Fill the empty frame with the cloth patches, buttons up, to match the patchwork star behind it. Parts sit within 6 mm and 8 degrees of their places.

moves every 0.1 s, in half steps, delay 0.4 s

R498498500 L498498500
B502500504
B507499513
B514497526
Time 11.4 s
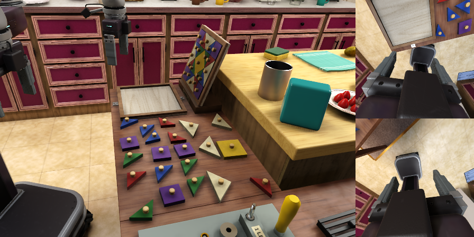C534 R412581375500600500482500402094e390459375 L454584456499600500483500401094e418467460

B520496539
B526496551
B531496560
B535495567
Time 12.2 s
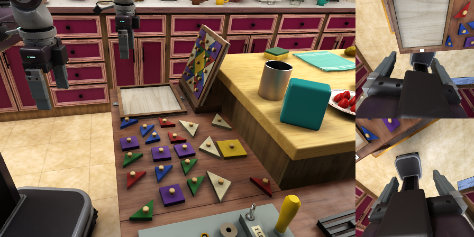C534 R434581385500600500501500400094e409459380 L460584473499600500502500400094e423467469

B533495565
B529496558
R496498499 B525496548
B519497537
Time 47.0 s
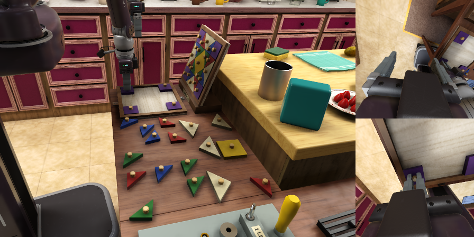C534 R455622480500600500521500402012e445502454 L456584534501600500543500410094e424470506

hold
R499484496
R499460496
R505456486500502500500
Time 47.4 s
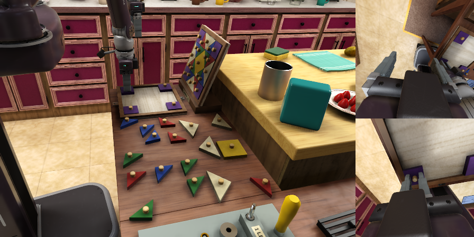C534 R455623480500600500521500402017e445502454 L456584534501600500543500410094e424470506

R517470469500506500500
R534486446500508500500
R551494423500512500500
R563496414500514500508
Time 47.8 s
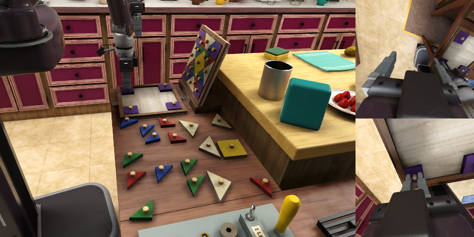C534 R455619480500600500521500402018e445499453 L456584534501600500543500410094e424470506

R568498415500514500500
R573498420500514500500
R576498425498514499500
R584498432498514499500
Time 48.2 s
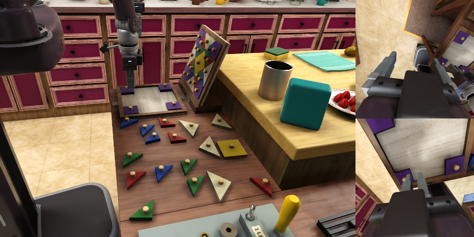C534 R463615469500600500515500401018e452493447 L456584534501600500543500410094e424470506

R587500437500514498500
R593500442500514498500
R597500449498514500500
R600498456498514499500
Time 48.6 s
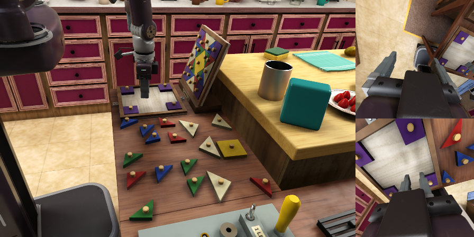C534 R481615450500600500503500400026e469492433 L456584533501600500543500410094e424470506

R602498464500514498500
R604500472500514498500
R606502478500514498500
R605504484500514498500
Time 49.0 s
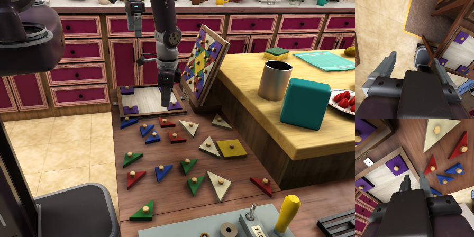C534 R499615440499600500494500400026e478494424 L456583533501600500543500410094e423470506

R603510491500514498500
R585512495500512498500
R562508499500508498500
R537504501
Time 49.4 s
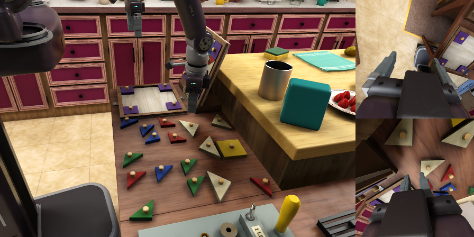C534 R525615433499600500482500402026e489504415 L456583533501600500543500410094e423470506

R515502501
R502500500
R500500500
hold
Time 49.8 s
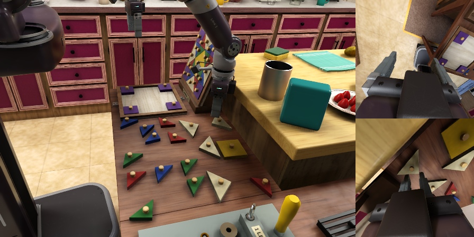C534 R540617432499600500475500403026e492514413 L456584533501600500543500410094e423470506

hold
hold
R500512500
R502528501
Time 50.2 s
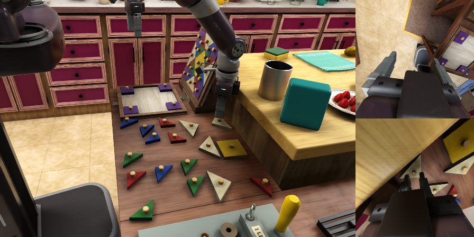C534 R543618432500600500475500403026e493517412 L456583533501600500543500410094e423470506

R502530500
R500522500
R498510499
hold
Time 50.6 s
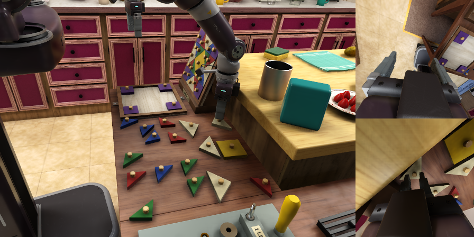C534 R543620432499600500475500403026e493518413 L456583533501600500543500410094e423470506

hold
hold
R498498499500502498474
hold
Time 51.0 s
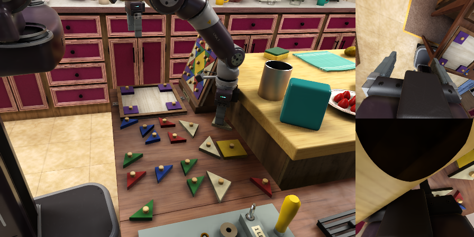C534 R543624432500600500475500403026e493524413 L456584533501600500543500410094e423470506

R498498499500500500500
hold
R498494499
R500474500
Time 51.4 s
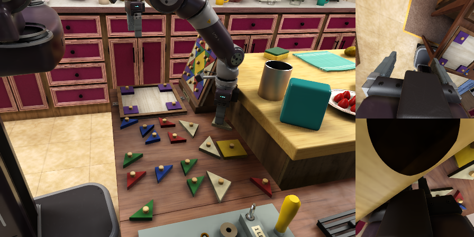C534 R543624432501600500474500404012e493523413 L456584533501600500543500410094e423470506

R496454499
R478454495
R454464491500502500500
R429470487500504502500
R410474487500504502500
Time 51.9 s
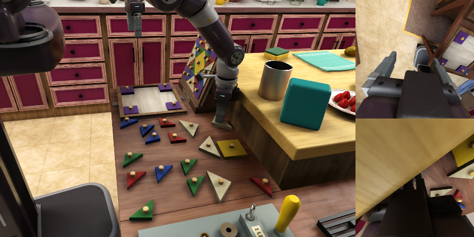C534 R543622432500600500474500403012e493522413 L456584533500600500543500410094e423470506

R398484495500504502500
R394494506499506502500
R399498523499506502500
R407498542500506500500
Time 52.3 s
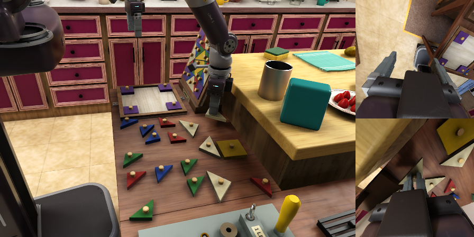C534 R532613430501600500472501404012e489502413 L456584533500600500543500410094e423470506

R423500564500506500500
R442500580500506502500
R459502593
R477502598502504501500
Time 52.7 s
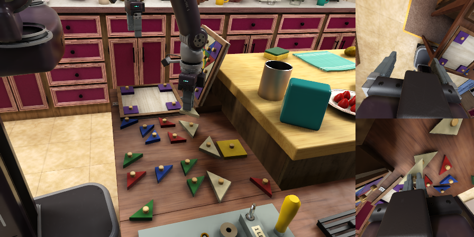C534 R512612432501600500469500405012e483494417 L456583533500600500543500410094e424470506

R492506599502506500500
R498508593502506500500
R502508574
R504504550502502500500
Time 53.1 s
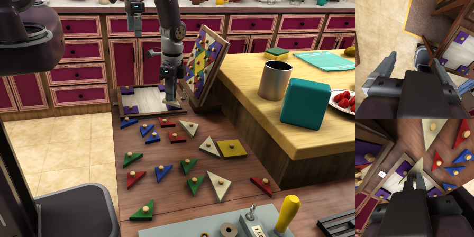C534 R499612449500600499465499406012e475494429 L456584533501600500543500410094e424470506

R504502526
hold
R500500498
hold
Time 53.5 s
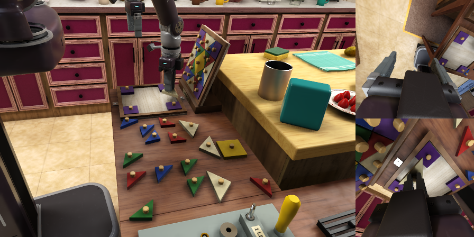C534 R498614468500600499462499408012e470501439 L456584534501600500543500410094e424470506

hold
hold
hold
hold
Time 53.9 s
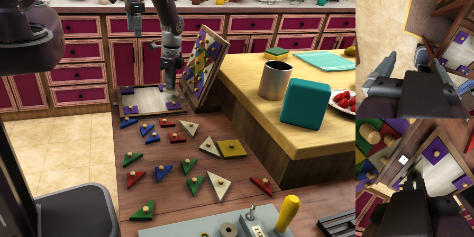C534 R499615472500600500461500408012e470503440 L456584533501600500543500410094e423470506

R499498496
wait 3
R500512498500502500500
R499526496
R499528496
R500522498
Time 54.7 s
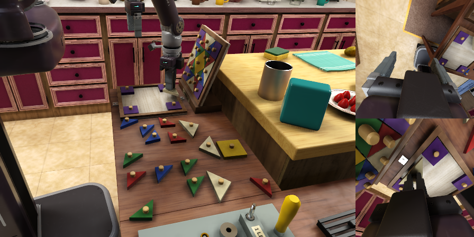C534 R499615472500600500461500408012e470503440 L456584534501600500543500410094e423470506

R500514500
R500510500
R502506500
hold
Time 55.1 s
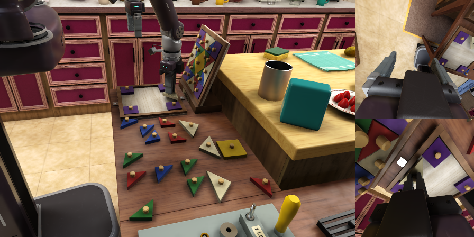C534 R499619471500600499460499408012e471507441 L456584534501600500543500410094e423470506

R500500498
hold
hold
R500500498500500500510
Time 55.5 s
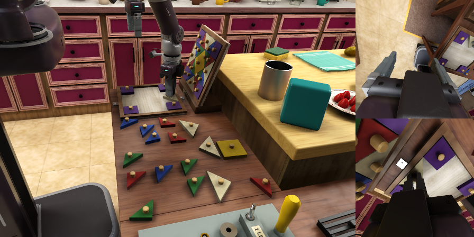C534 R499622472500600500460500408012e471510441 L456584534501600500543500410094e423470506

R500500498500500500506
hold
hold
R498484499
R500462498
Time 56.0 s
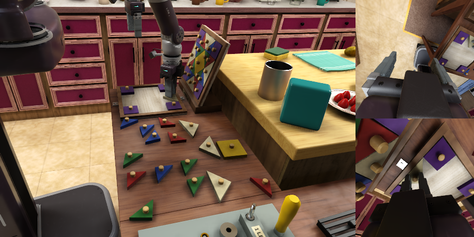C534 R499622472500600500460500408018e471510441 L456584534501600500543500410094e424470506

R505456486500504500500
R512468464500510500500
R522484441500516500500
R533494418500522500500
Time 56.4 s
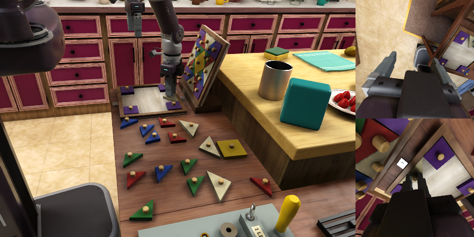C534 R499619472500600500460500408018e471507441 L456584534501600500543500410094e423470506

R540498404500526500508
R541498399500528500500
R539498400500528500500
R539500400498528500500
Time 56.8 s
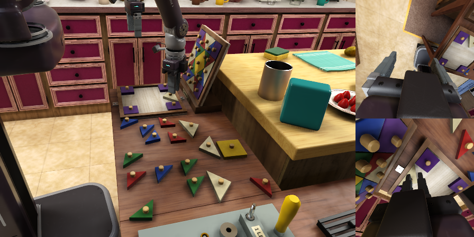C534 R503615463501600500452500412018e473502436 L456584534501600500543500410094e424470506

R541498401498528500500
R539498400500528500500
R539500400500528500500
R539502402498528499500
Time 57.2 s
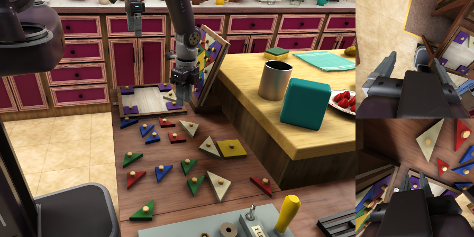C534 R512615441500600501435500424026e481498424 L456584533501600500543500410094e423470506

R539504402498526499500
R538508406498526500500
R532510420498522500500
R522510441500516498500
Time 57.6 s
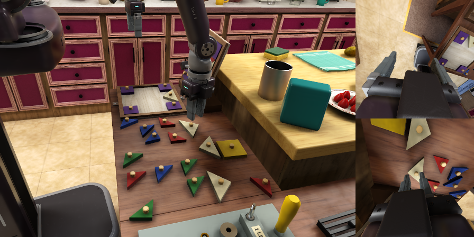C534 R523615417500600501418500442026e489498406 L456583533501600500543500410094e423470506

R514506464500510498500
hold
R501500498
hold
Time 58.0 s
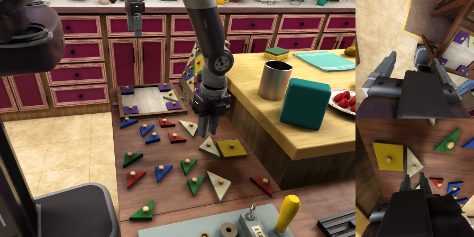C534 R530617399500600501410500456026e493502394 L456583533501600500543500410094e423470506

hold
hold
hold
hold
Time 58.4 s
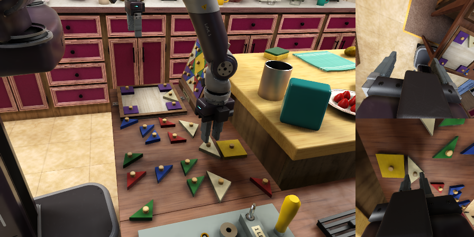C534 R531618397500600500409500458026e493503393 L456583533501600500543500410094e424470506

R496498501
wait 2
R498498500
hold
R498500500
R498512500
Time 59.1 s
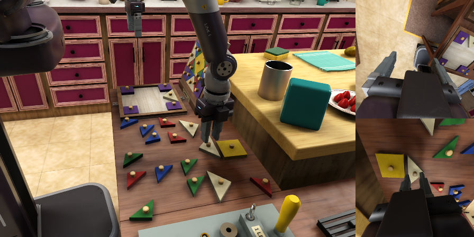C534 R531618398500600500409500458026e493503393 L456583533501600500543500410094e424470506

R498526500
R498528500
R498522500
R498510499
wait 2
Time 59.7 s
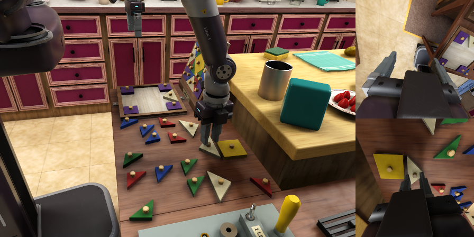C534 R531621398500600500409500458026e494506393 L456583533501600500543500410094e424470506

hold
R498498500500500500474
hold
hold
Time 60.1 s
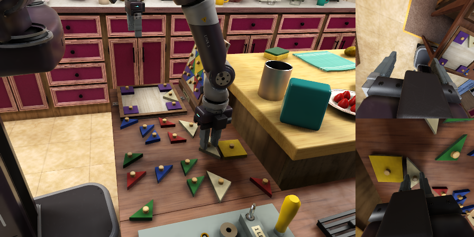C534 R531624398500600500409500458026e494508393 L456583533501600500543500410094e423470506

hold
R498496499
R498474499
R497454503
R488454519500490500500
R475464539500480500500
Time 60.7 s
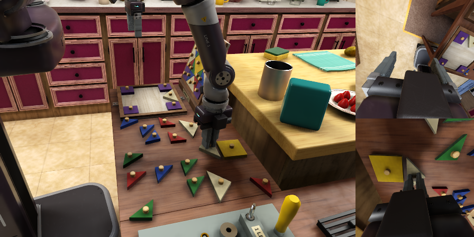C534 R531624398500600500409500458012e494508393 L456583533501600500543500410094e424470506

R460472562500468500500
R449478579500458500500e483466558 Le502504501
R441486587500454502500
R440494589500452502500
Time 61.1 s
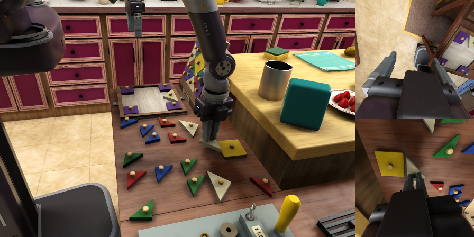C534 R530617400500600500411500455012e492501394 L456583533500600500543500410094e424470506

R440500589500452502500
R438500590500452502500
R440498591502452500500
R440498591502450500500
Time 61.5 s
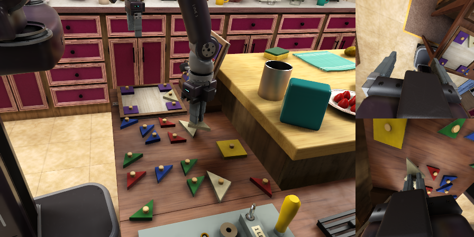C534 R519612416501600499427500431012e488494406 L456583533500600500543500410094e423470506

R440500591502450501500
R440500591502452501500
R440500589500452502500
R440500589500452502500
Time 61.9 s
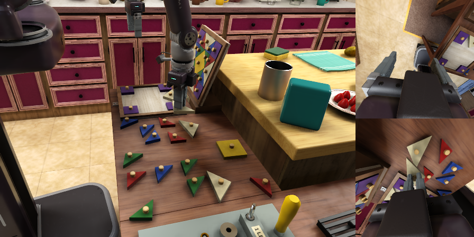C534 R506612436501600499457500410012e481493421 L456584533500600500543500410094e423470506

R440500591502452501500
R440502591502452500500
R443504586502454500500
R448508581502456501500
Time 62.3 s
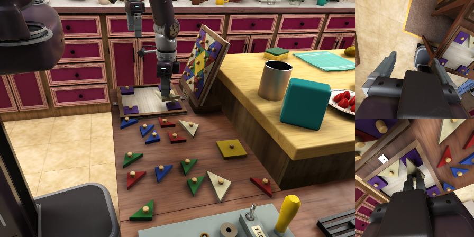C534 R493612456500600499493499400012e471494434 L456584533500600500543500410094e423470506

R458508564500466502500
R471506542500476502500
R485502522502488500500
R495502505502496500500
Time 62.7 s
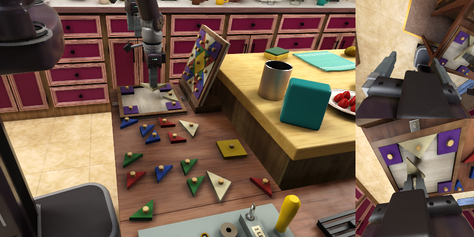C534 R481613475501600499528499404012e460497446 L456584534501600500543500410094e423470506

hold
hold
hold
hold
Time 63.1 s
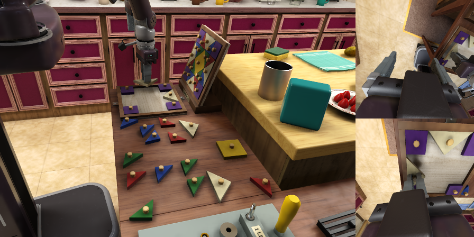C534 R474615486500600499546499411012e455501451 L456584534501600500543500410094e424470506

hold
R499498496
hold
R499498496
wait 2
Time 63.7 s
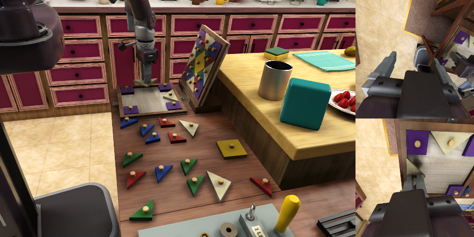C534 R474615486500600500546500411012e455501451 L456584534501600500543500410094e423470506

R499512496
R499524496500502500500
R499526496
R498522499
R496516501
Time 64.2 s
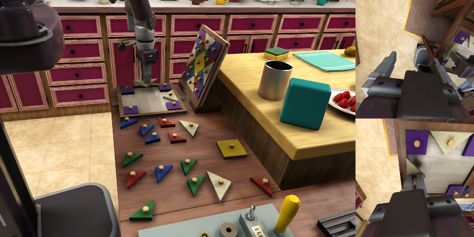C534 R474615486500600500546500411012e455501451 L456584534501600500543500410094e423470506

R494510501
R496506501
hold
R500502498
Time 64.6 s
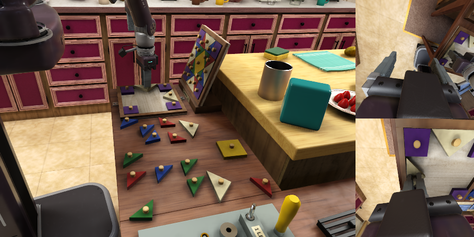C534 R474621486500600500545500411012e455506452 L456584534501600500543500410094e423470506

hold
hold
R500502498500500500510
R500502498500500500506
hold
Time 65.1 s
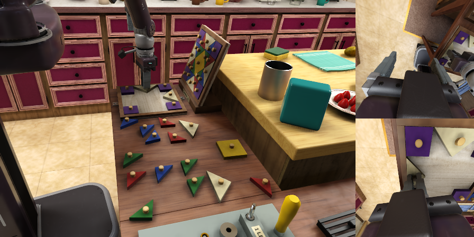C534 R473622486500600500545500411012e455508452 L456584533501600500543500410094e424470506

hold
R499484496
R499462496
R505456486500502500500
R514470466500506500500
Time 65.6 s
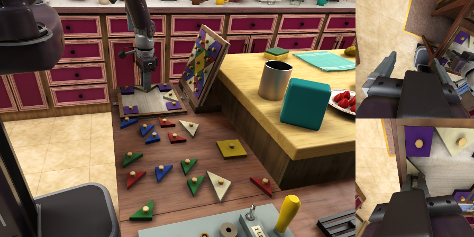C534 R473623486500600500545500411018e455508452 L456584534501600500543500410094e424470506

R527484442500510500500
R540492420500514500500
R544498405500516500508
R546498402500516500500
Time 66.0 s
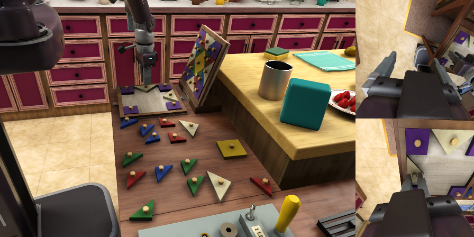C534 R474616485500600500545500411018e455502451 L456584534501600500543500410094e423470506

R546498404500516500500
R546498402498516500500
R546498402498516499500
R546500402498516499500
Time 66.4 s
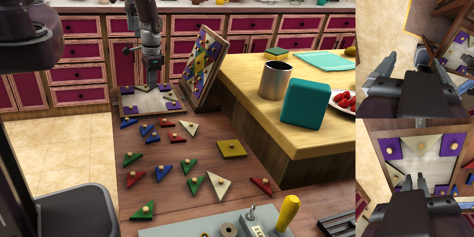C534 R482615469500600501536501407018e463496443 L456584534501600500543500410094e424470506

R546500404500516500500
R546498404500516500500
R548498402498516499500
R548500402498516499500
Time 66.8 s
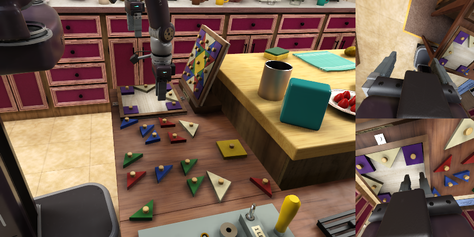C534 R492615448500600501524501403026e473493431 L456584534501600500543500410094e423470506

R546500404498516499500
R546498404498516499500
R546498404500516500500
R548498404500516500500
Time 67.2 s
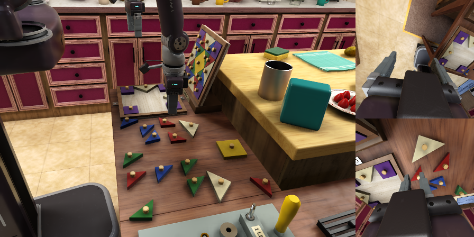C534 R503615427500600501512501401026e482493416 L456584533501600500543500410094e423470506

R548500402498516499500
R548500402498516499500
R548500404498516499500
R546500404498516499500
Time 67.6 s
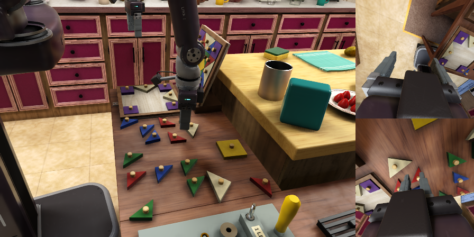C534 R513615406500600501500501400026e488493400 L456583533501600500543500410094e423470506

R547504406498516500500
R543510409498516500500
R538512422500514498500
R529508441500510498500
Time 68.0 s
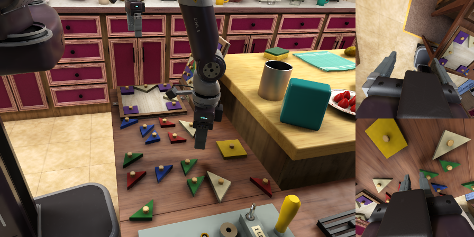C534 R524615385500600501488501401026e491497384 L456583533501600500543500410094e423470506

R516504465
R505502486498502499500
hold
hold
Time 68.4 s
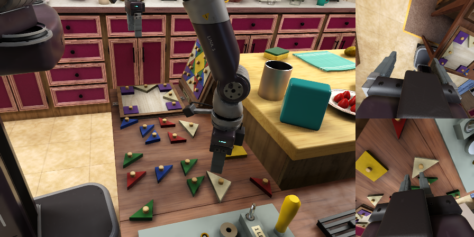C534 R533617366500600501476501403026e493504372 L456583533501600500543500410094e423470506

hold
R500500500
hold
R498498500
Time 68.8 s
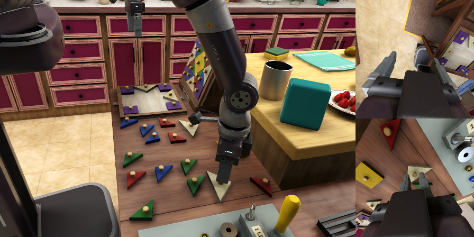C534 R535618361500600500474500403026e494506369 L456583533501600500543500410094e423470506

hold
hold
hold
R497496503
